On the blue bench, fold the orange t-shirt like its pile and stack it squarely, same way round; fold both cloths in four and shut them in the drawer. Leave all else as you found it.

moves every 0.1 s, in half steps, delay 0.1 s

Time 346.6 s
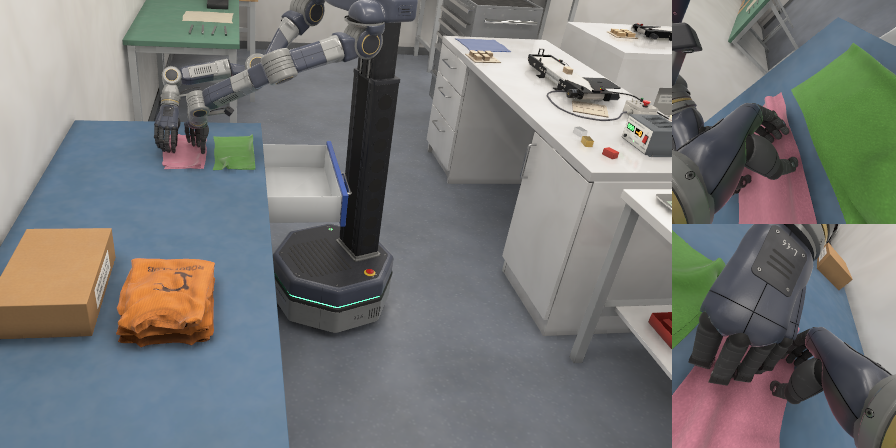C531 R379728741500600496503496400039t515520624i521574626m504574625r488575622l472576610e446670794 L403728744499600503526504404039t515480625i521426625m504426625r487426622l472424609e472639705

R503504500
hold
R501506501
hold
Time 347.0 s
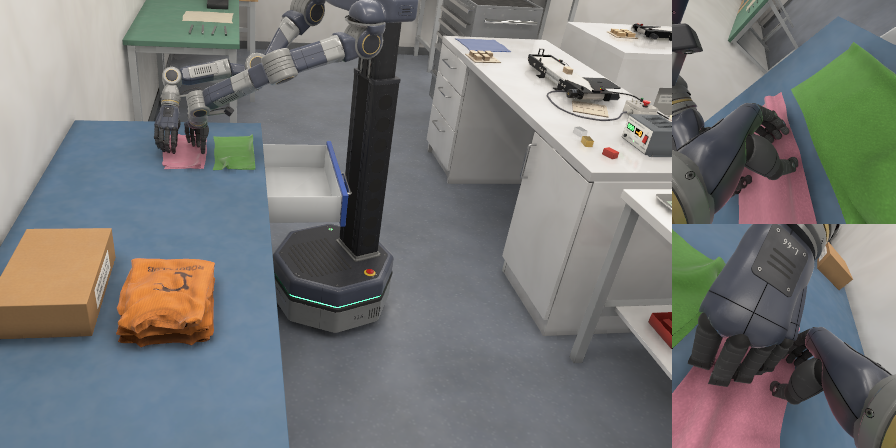C531 R379728741500600497503497400040t515519624i521574626m504574625r488575622l472576610e446670794 L403728745499600503526503404039t515480625i521426625m504426625r487426622l472424609e472640706

Ri500499500r500497500l500497500 Lt500499500r500503500l500503500
Rt500507499i500496499m500499500r500493500l500494500 Lt500491499i500504500m500502500r500506500l500506500
Rt500503500i500498500m500498500r500498500l500498500 Lt501482496i500509498m500504499
Rt500509499i500496499r500496500l500496500 Lt502476494i499512498m500506499
Rt500501500i500498500m500497500r499500500l500500499 Lt502478493i499512497m500507498r500503500l501503500
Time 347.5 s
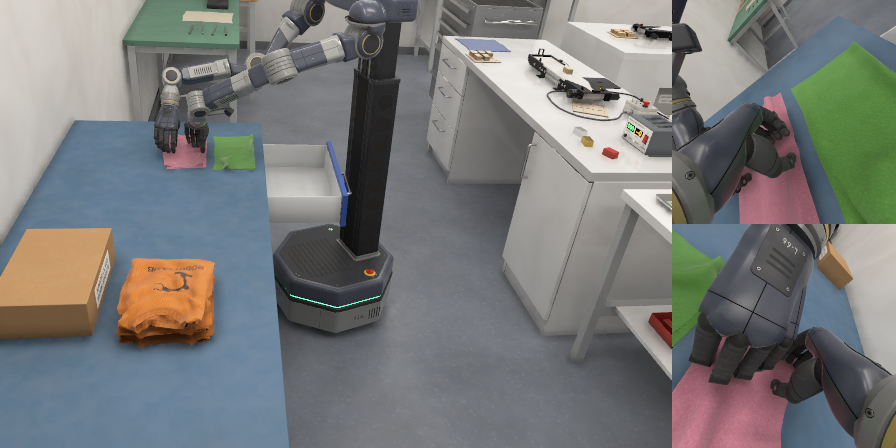C531 R379729741500600497503497400034t515523624i521571625m504572625r488571622l472572610e446670794 L403729745499600503526503403018t516465621i521434624m504430624r487431622l472429609e472640706

R504504501t500506499i500496499r500496500l500496500 Lt501487496m500506499r500504500l501504500
Rt501515497i500492499m500495499r500497500 L503502500t500498501i500503500r500505500l500505500
Rt502525493i500487497m500493498r500496500l500497500 L503502500t499506503i500500501m500501501l500504500
Rt502520494r500497500l500497500 L503504500t499508503i501499501r500504500l500504500
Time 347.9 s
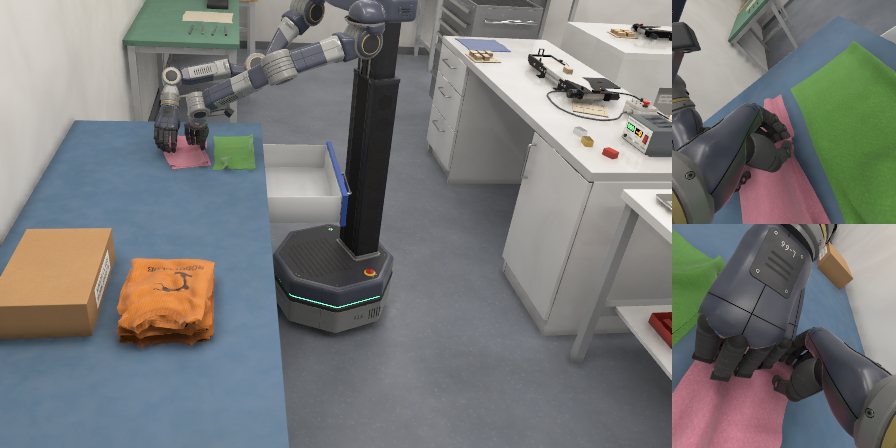C531 R379729741500600497503497400013t516537621i521562624m504567624r488566622l472568609e446670794 L403729745499600504526504403004t516457620i520439623m504436623r487436622l472434609e472640706

R501502501t500508498i500494499m500496499r500495500l500495500 Lt499508503m500500501l500503500
R501502501t499497502i500498500m500498501r500495500l500495500 Lt500506502i500498501
Rt499494503i500500501m500499501l500496500 L504506501t500506502i500497501r500501500
R503504503t499493503r500497500l500497500 Lm500499501r500501500l500501500
